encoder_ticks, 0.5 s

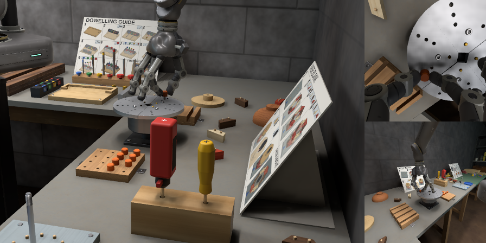R joints -77 40 -43 107 20 56 111, 438 351 146, -1 -4 -100, -34 -94 4, 13, tips 0 -20 175, 30 95 177, 0 16 178, -30 95 176. Torso joints 785. Camera 1241 -630 478, -57 76 -33, 80 61 3
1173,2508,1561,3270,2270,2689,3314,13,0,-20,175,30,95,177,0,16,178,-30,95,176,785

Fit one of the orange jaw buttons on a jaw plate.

1179,2518,1570,3270,2284,2676,3311,0,0,-11,173,30,94,177,0,2,173,-30,95,176,786
